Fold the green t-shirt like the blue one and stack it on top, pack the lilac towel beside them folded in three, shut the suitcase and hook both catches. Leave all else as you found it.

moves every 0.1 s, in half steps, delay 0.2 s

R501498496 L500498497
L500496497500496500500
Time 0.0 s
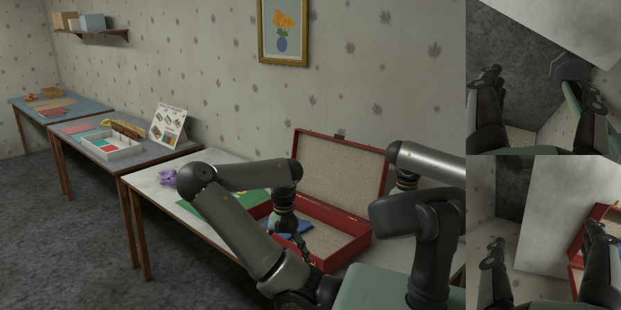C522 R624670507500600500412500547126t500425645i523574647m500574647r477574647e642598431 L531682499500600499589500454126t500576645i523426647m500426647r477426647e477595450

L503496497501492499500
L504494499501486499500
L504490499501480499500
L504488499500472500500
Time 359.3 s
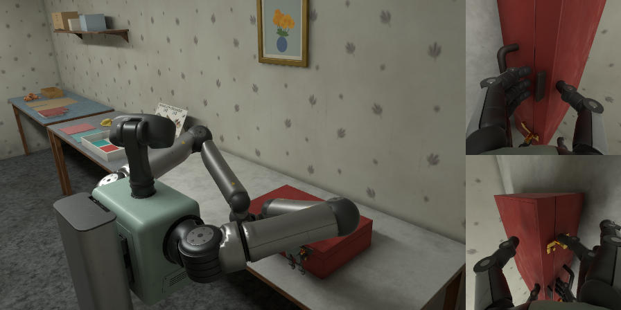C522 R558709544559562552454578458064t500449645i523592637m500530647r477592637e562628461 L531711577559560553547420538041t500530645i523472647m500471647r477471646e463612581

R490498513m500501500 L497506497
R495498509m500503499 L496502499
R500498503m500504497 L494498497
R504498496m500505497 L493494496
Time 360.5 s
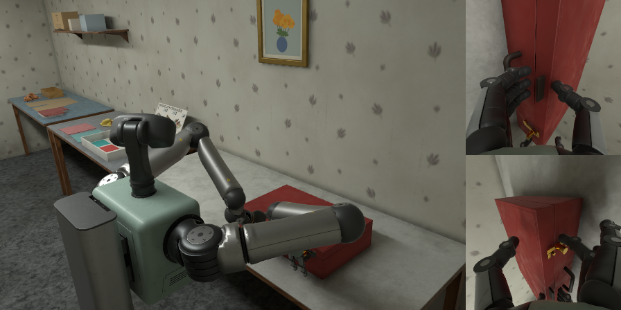C522 R560709542558562553452579461066t500449645i523592637m500532646r477592637e563629454 L525709579559561553548421539035t500524644i523472647m500471647r477471646e459609584

R501504493 L451498536e457500542
R501502493 L454498539t500502500e445516555
R500502494 L456500540e433538566
R499504496 L457502542e428538564
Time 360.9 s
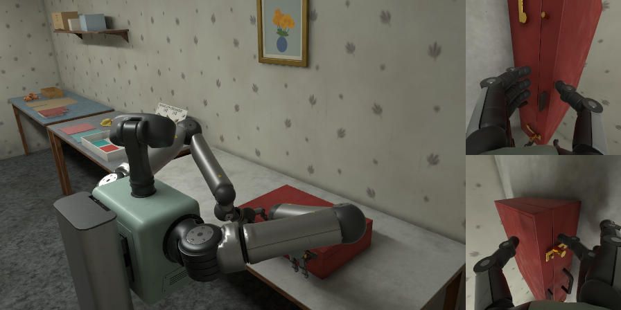C522 R561710541558562553452579461065t500449645i523592637m500531647r477592637e564629452 L515709586559561553547421539040t500529645i523472647m500471647r477471646e449609592

R499506496 L456502543t500501500e419538561
R500506497 L456504543e411534556
R499506499 L456504543500500500500e403538551
R497506497 L456504543e400540546
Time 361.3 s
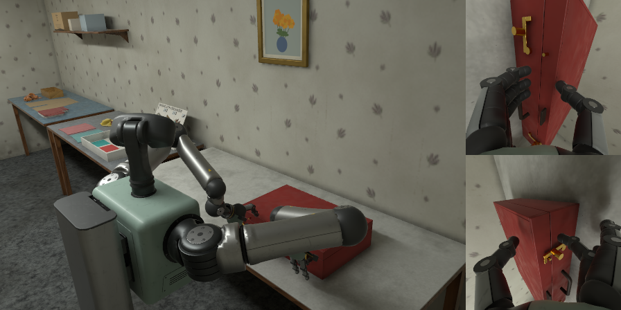C522 R562711540558562553453579461065t500449645i523592637m500531647r477592637e564629451 L506710595559562552548421539041t500530645i523472647m500471647r477471646e432616605

R497506497 L456508543e392544540
R499506499 L457508542500500500500e386550532
R499504499 L461508538e394546521
R499504499 L468508533e415528510
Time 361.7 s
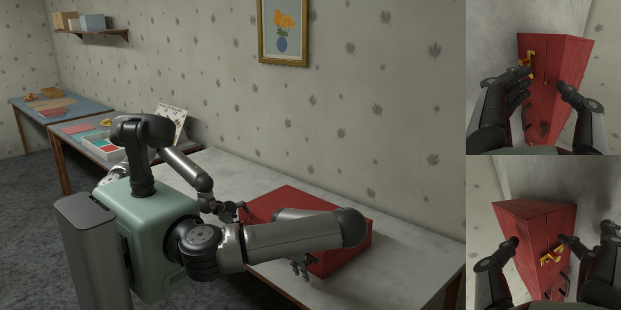C522 R562713540558562553452579461065t500449645i523592637m500531647r477592637e564630450 L497711604558562553548421540041t500530645i523472647m500471647r477471646e408625614

L478504523e439520503
R500502497 L485502513e459518502
L492502506
L497500500501500499500
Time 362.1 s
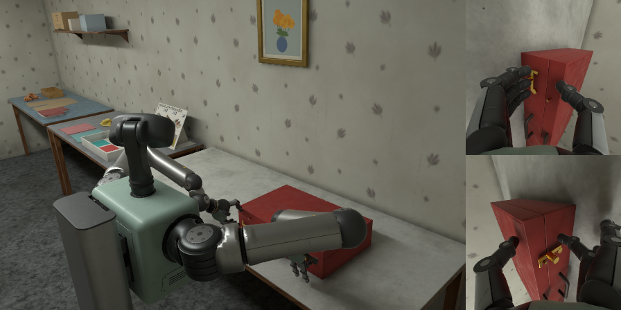C522 R561714540558562553452579461065t500449645i523592637m500531647r477592637e564631450 L492713610559562552547421540041t500530645i523472647m500471647r477471646e393631615

hold
L500498497
hold
hold
